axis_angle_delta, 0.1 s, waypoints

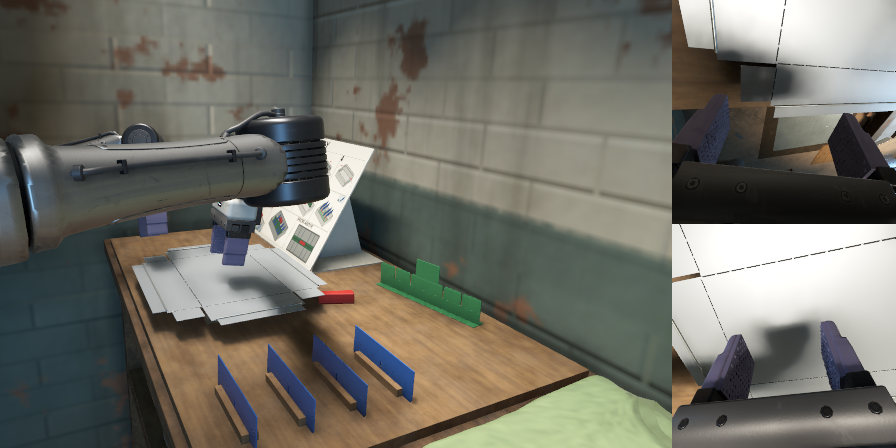R 577 -29 913, -16 7 -98, 45 89 0, 64. L 575 180 917, -13 -26 -96, -43 -86 29, 94. Camera -37 -682 1203, 80 54 -26, 57 -82 3

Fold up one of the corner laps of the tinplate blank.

right position: 0.0 0.0 -0.7; rotation: 0.55 -0.25 -0.79 0.3
left position: 0.1 -0.1 -0.1; rotation: -0.03 -0.28 0.96 0.1
